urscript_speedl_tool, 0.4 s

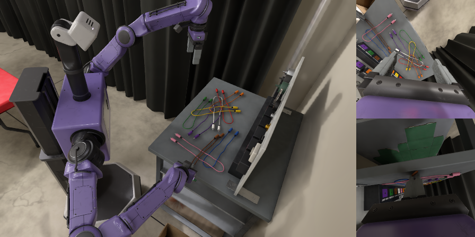R 128 852 524, 39 63 67, -87 0 50, 3. L 110 503 894, 0 100 0, -20 0 98, 94. Base. Camera 1674, 6 72 69, 100 -8 0

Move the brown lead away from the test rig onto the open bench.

speedl(in_tool([0.000, 0.000, 0.000, 0.00, 0.00, 0.00]), a=5) # right
rq_move(182) # right
speedl(in_tool([0.000, 0.000, 0.000, 0.00, 0.00, 0.00]), a=5) # left
rq_move(0) # left
set_base([0.000, 0.000, 0.000])
